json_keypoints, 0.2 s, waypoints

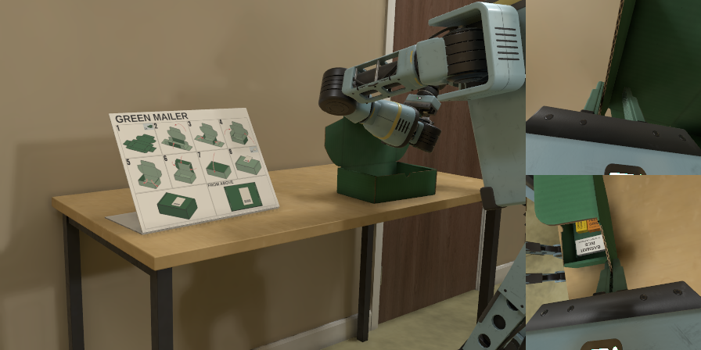R 562 -165 187, 1 58 -81, 100 1 1, 2. L 520 39 234, 98 0 18, 18 1 -98, 33. Base. Camera -760 1293 379, 82 -55 -18, -55 -83 1
{"right": {"points": [561.6, -235.4, 283.9, 551.4, -165.3, 186.5, 573.4, -165.2, 186.7]}, "left": {"points": [401.6, 39.3, 212.5, 524.4, 39.6, 207.4, 515.0, 39.2, 260.0]}, "base": [0.0, 0.0, 0.000]}

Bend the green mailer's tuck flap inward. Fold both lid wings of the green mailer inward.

{"right": {"points": [561.9, -235.5, 283.5, 552.0, -164.8, 186.6, 572.0, -164.7, 186.7]}, "left": {"points": [363.5, 42.0, 259.5, 479.9, 41.9, 216.8, 485.9, 42.5, 279.0]}, "base": [-0.1, 0.0, 0.000]}
